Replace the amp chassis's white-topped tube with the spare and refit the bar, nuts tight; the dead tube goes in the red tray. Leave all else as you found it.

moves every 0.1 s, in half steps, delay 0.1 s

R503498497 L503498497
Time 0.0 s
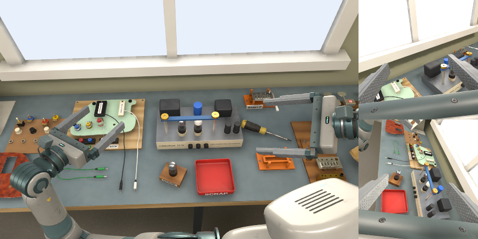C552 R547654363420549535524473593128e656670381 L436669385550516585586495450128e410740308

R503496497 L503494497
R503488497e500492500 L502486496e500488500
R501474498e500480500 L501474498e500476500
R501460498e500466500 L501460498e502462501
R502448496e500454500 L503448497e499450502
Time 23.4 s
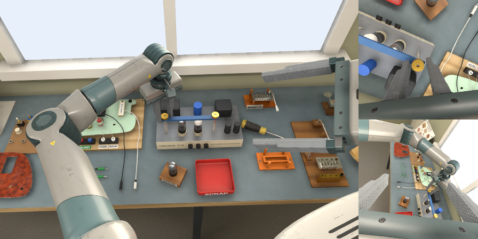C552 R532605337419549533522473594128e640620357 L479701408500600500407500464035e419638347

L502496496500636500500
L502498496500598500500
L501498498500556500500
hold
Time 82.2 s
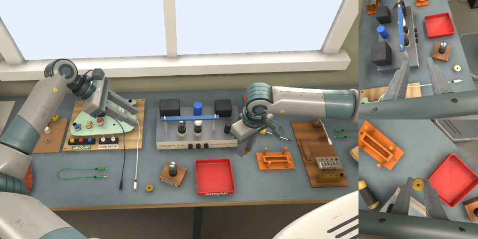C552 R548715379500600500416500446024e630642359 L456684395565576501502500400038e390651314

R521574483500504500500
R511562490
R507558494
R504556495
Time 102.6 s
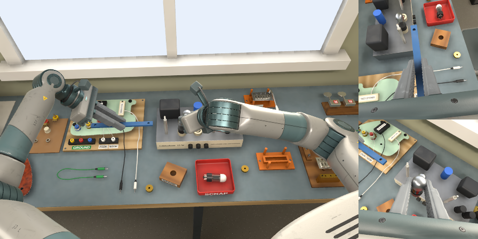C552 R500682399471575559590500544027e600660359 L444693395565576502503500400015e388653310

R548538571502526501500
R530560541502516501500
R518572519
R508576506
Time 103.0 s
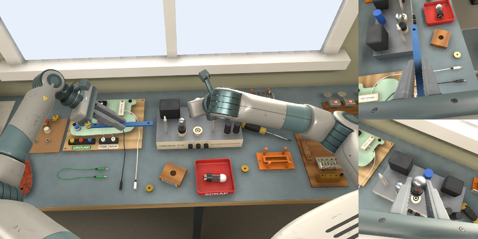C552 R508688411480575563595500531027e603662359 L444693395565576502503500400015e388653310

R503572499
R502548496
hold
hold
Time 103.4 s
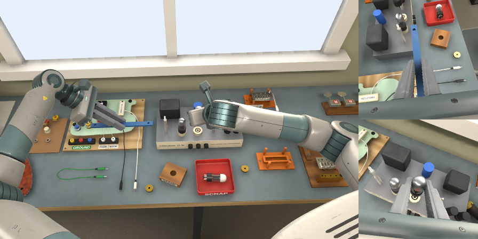C552 R508699411480574564595500530027e604668356 L444693395565576502503500400015e388653310

R503500497500502500500
hold
hold
R501496498500500500500
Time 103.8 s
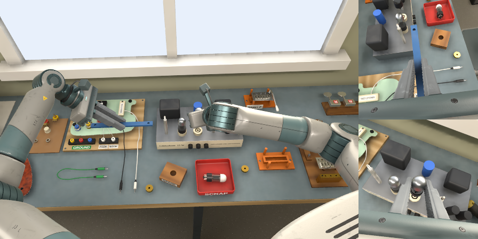C552 R508700411480574564596500529027e604668356 L444693395565576502503500400015e388653310

R501508498
R501530498
R502546496
R502548496
R502540496
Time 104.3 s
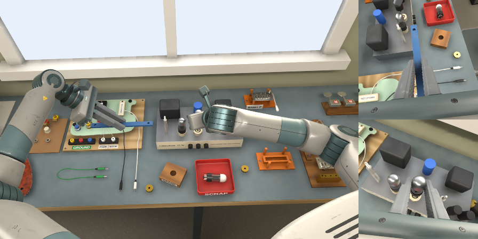C552 R508704411480575564596500529027e604670355 L444693395565576502503500400015e388653310

R502532496
R502526496
R503524497
R503520499
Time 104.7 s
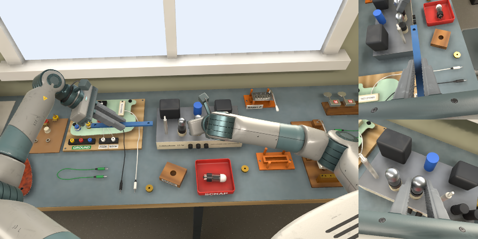C552 R508711411480575564596500530027e604674353 L444693395565576502503500400015e388653310

R503512499
hold
hold
R502504496
R502510496
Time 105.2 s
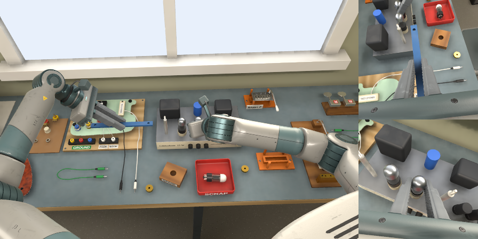C552 R508713411480574564596500530027e604675353 L444693395565576502503500400015e388653310

R502516496
R501522498
R501526498
R501532498
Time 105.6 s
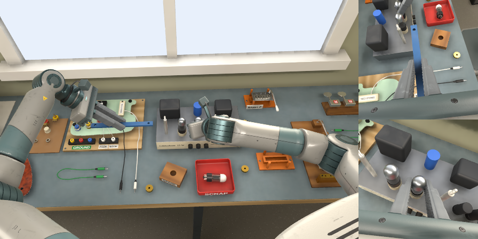C552 R508713411480574565596500529027e604676352 L445693394565576502503500400015e388653310

hold
hold
R501522498
R501512498
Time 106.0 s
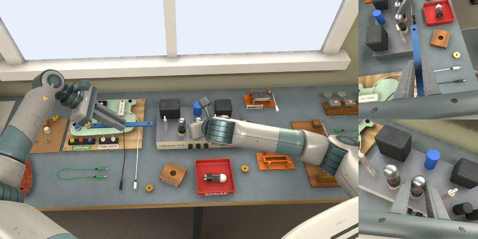C552 R508713411480573565596500529027e604676352 L445693394565576502503500400015e389653310

R501502498
R501494498
R502492496
hold
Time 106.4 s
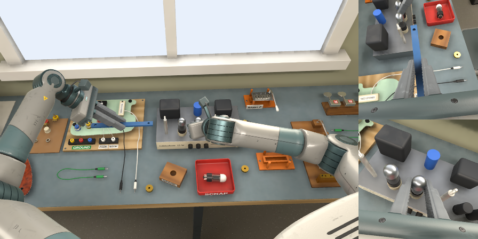C552 R508713411480574565596500529027e604676352 L445694395565576502503500400015e388653310

R501490498
hold
hold
R501490498498500499514
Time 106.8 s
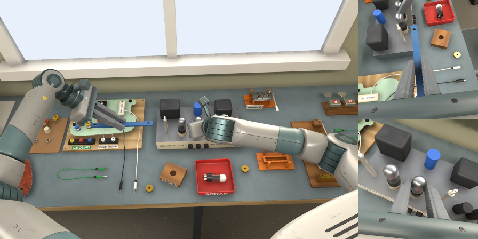C552 R508713411480574564596500529027e604675353 L444693395565576502503500400015e388653310

hold
hold
hold
R506488487
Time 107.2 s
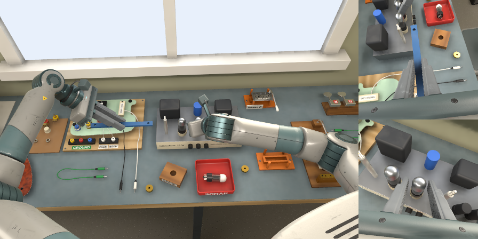C552 R508712411481575563596500529041e604675353 L444693395565576502503500400015e388653310

R512464468
R521438446502496496500e519474512
R535420430503490493500
R553424429505470478500
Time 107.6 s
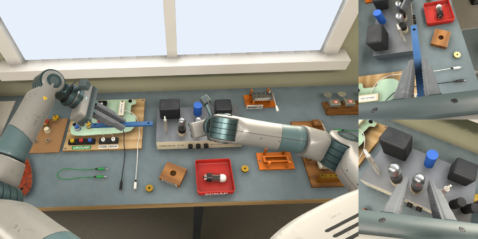C552 R510706406481575564595499530041e605673354 L444693395565576502503500400015e388653310

R574440440509444458500
R593464456515422441500 L520496500
R604480467519410432500 L550494504
R605488474520404430500 L587492510
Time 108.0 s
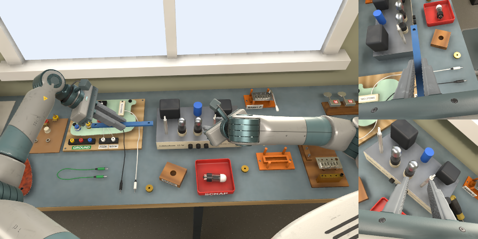C552 R523696396478575562573471562041e622659357 L447693395565576502503500400015e389653310

R604492476520402430500 L616490513
R604492476521402431500e620394480 L631488515e540512552
R604494476522402433500e616396470 L639486517
R602492477524400434500 L640486515
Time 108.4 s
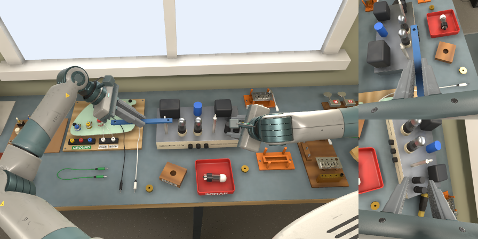C552 R540695392475577558514443581041e642642354 L467692398564577502503500400015e394655318

R602492477523400436500 L642488514
R602492477525400437503 L640488515
R602492477527400438500 L637488516
R597492477527406442500e587424435 L621496513
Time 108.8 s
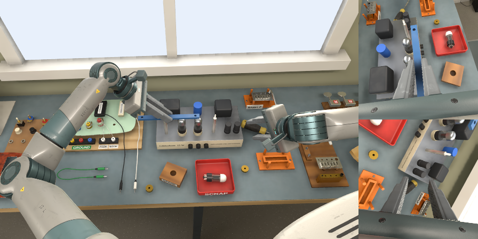C552 R557694389471579554449439561044e660628346 L490690401564577501503499400015e404658328

R586492478524416449500e575432439 L594512510
R564494484519436462500e554448451 L559520504
R535494489510462478500 L530516502
R513498495
